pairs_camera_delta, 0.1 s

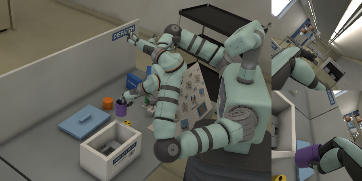R -45 69 1651, -23 60 76, -97 -13 -19, 0, tips 12 32 104, 17 44 105, 4 45 105. L 25 -212 1311, -8 -61 79, 98 9 17, 81, tips 13 10 103, 18 -89 104, 3 -89 105. Base. Camera 2036, 7 -84 -54

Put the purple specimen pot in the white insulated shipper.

R: position x=-9 y=+16 z=-21 rotation rx=+0.2 ry=-6.6 rz=-3.6 thumb thumb_x=+0 thumb_y=+15 thumb_z=-6 index index_x=+0 index_y=-8 index_z=-3 middle middle_x=+0 middle_y=-7 middle_z=-3 | L: position x=+0 y=+0 z=+0 rotation rx=-0.1 ry=+0.0 rz=+0.1 | base forward=+0 left=+0 turn_left=+0.0
